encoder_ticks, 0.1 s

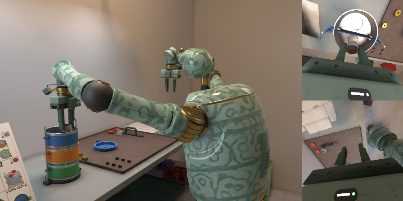R joints 150 59 -102 94 -129 153 64, 464 -354 308, -1 0 -100, -100 -1 1, 36. L joints 138 53 -109 82 -116 125 -16, 557 366 219, 0 0 -100, 1 -100 0, 34. Torso joints 202. Base. Camera -223 1046 462, 50 -85 -14, -86 -51 1
3749,2717,888,3120,584,3792,2774,36,3613,2646,811,2980,730,3473,1868,34,202,0,0,2048

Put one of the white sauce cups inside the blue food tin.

3750,2718,888,3121,584,3792,2774,36,3573,2668,826,3015,731,3430,1908,33,202,0,0,2048
